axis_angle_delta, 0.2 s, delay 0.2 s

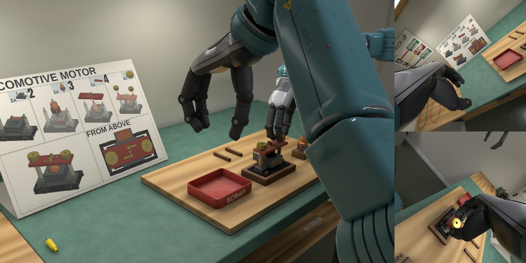R 506 -30 117, 0 -2 -100, -1 100 -2, 31, tips 16 23 124, 24 70 126, 6 69 125. L 406 395 282, 0 0 -100, -100 0 0, 42, tips 15 -19 125, 23 -75 126, 6 -76 126. Base. Camera 114 822 472, 57 -74 -36, -79 -61 1

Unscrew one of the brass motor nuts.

right position: -0.1 0.1 0.0; rotation: 0.02 0.00 -1.00 39.7; gripper: 3.3; thumb: 0.0 -0.1 0.0; index: 0.0 0.1 0.0; middle: 0.1 0.2 0.1
left position: 0.0 0.0 0.0; gripper: 4.2; thumb: 0.0 0.0 0.0; index: 0.0 0.0 0.0; middle: 0.0 0.0 0.0
